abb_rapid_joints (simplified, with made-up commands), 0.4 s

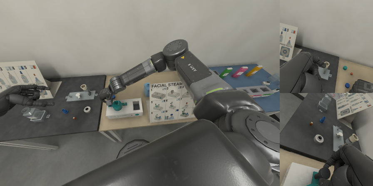R joints 87 18 -117 95 57 -31 42, 442 49 126, 0 0 -100, 55 83 0, 10, tips 14 29 124, 16 65 126, 6 44 64, -10 41 57, -22 41 51. L joints 9 85 -4 134 71 -44 82, 405 239 369, 18 -69 -70, -97 -25 0, 54, tips 16 0 125, 15 -93 126, 6 -44 74, -10 -40 66, -22 -39 59. Torso joints 368. Base. Head -23 54. Camera 61 -25 690, 53 -23 -81, -39 -92 0
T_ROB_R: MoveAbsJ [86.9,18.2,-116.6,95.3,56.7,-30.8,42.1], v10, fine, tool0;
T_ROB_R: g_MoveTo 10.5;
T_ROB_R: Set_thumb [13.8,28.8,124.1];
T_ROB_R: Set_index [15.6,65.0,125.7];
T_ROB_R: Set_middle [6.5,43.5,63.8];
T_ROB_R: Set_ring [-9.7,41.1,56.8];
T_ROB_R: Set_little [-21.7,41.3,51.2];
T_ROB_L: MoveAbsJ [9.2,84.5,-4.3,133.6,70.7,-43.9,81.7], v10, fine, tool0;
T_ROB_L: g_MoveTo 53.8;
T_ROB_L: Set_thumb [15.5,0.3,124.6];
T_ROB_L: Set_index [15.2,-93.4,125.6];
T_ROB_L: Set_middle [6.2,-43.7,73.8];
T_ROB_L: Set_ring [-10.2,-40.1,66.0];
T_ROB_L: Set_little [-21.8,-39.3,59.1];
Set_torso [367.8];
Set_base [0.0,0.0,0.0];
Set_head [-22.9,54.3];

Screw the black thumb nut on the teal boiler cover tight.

T_ROB_R: MoveAbsJ [76.1,12.8,-104.9,99.1,34.4,-71.8,90.9], v150, fine, tool0;
T_ROB_R: g_MoveTo 0.0;
T_ROB_R: Set_thumb [18.2,46.3,119.1];
T_ROB_R: Set_index [18.4,45.0,118.8];
T_ROB_R: Set_middle [6.5,44.5,62.6];
T_ROB_R: Set_ring [-10.6,42.8,55.2];
T_ROB_R: Set_little [-21.4,41.4,50.8];
T_ROB_L: MoveAbsJ [8.4,84.7,-4.2,133.6,70.4,-43.3,81.8], v10, fine, tool0;
T_ROB_L: g_MoveTo 54.2;
T_ROB_L: Set_thumb [15.5,0.5,124.6];
T_ROB_L: Set_index [15.2,-93.2,125.6];
T_ROB_L: Set_middle [6.2,-43.7,74.0];
T_ROB_L: Set_ring [-10.2,-40.1,65.5];
T_ROB_L: Set_little [-21.6,-39.3,59.1];
Set_torso [369.9];
Set_base [0.1,-0.2,0.0];
Set_head [-22.9,54.2];
